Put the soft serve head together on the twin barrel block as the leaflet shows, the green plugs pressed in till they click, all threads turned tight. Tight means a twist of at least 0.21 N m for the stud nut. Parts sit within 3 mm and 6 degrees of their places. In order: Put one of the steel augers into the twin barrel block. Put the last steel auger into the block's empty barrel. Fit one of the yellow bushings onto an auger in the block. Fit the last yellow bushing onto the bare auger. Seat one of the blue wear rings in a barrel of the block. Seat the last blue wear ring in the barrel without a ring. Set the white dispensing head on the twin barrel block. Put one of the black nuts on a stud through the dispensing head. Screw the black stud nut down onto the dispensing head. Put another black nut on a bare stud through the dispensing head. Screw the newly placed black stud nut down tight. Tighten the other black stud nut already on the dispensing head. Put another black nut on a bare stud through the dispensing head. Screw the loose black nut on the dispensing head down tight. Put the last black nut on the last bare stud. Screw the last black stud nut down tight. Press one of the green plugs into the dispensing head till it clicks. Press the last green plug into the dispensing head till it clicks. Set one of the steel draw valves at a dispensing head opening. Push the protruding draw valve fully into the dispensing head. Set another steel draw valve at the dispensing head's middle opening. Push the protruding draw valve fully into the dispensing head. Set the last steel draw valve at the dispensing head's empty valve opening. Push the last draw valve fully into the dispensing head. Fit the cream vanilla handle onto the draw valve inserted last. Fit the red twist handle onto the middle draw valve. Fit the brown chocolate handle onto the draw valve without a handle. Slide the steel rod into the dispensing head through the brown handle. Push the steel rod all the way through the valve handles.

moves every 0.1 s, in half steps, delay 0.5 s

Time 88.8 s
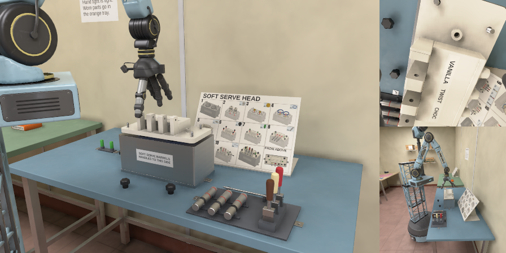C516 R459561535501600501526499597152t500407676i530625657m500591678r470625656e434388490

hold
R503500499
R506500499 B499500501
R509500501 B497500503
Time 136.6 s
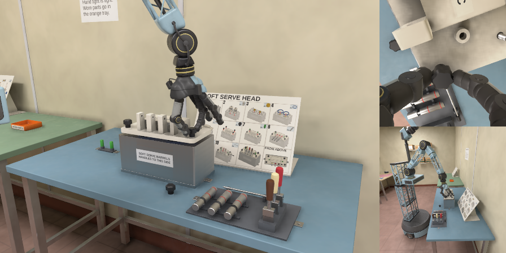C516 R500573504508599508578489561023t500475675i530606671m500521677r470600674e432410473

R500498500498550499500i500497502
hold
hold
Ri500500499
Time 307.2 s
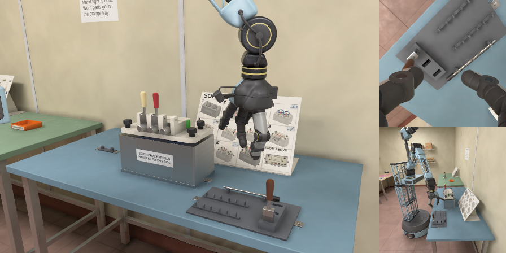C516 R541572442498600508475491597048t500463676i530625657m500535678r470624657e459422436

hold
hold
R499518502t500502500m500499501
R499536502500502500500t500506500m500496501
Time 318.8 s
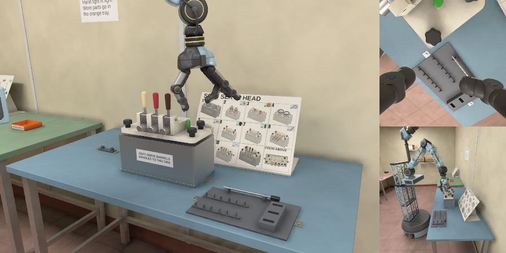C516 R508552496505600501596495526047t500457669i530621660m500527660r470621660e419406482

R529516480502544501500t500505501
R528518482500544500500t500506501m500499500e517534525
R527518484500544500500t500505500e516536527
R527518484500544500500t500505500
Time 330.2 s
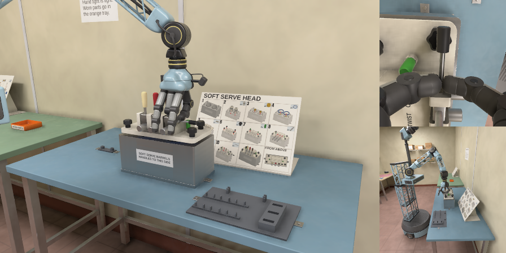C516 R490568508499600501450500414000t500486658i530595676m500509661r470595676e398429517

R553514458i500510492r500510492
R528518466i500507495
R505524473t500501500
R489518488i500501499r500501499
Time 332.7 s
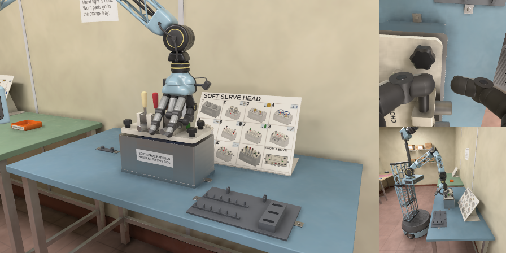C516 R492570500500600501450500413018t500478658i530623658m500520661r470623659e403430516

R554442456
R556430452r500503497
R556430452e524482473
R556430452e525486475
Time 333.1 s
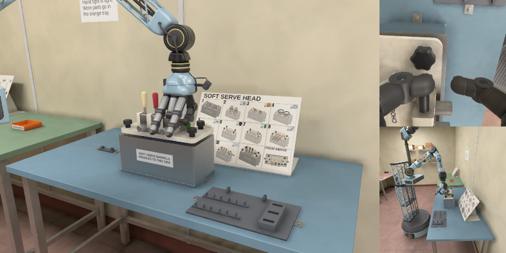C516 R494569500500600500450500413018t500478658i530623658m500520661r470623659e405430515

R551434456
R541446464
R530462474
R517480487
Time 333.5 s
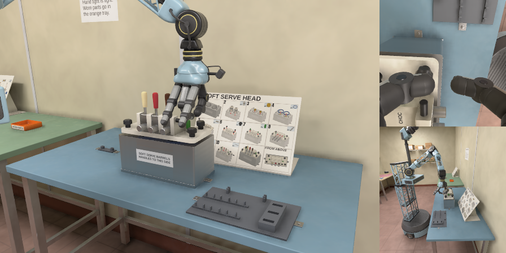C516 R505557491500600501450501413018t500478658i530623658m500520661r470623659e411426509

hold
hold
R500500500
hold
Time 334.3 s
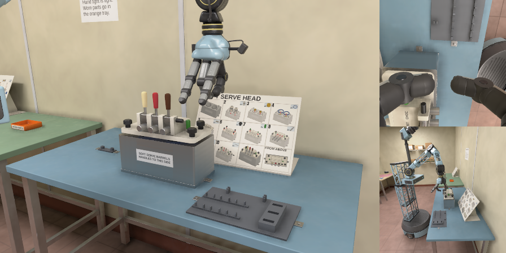C516 R516543482500600501450500413018t500478658i530623658m500520661r470622659e416423503

hold
hold
hold
hold
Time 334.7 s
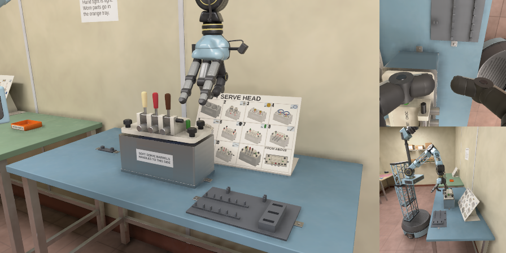C516 R516543482500600501450500413018t500478658i530623658m500520661r470622659e416423503

hold
hold
hold
hold
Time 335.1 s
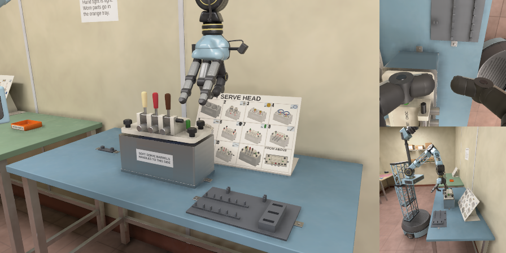C516 R516543482500600501450500413018t500478658i530623658m500520661r470622659e416423503

done
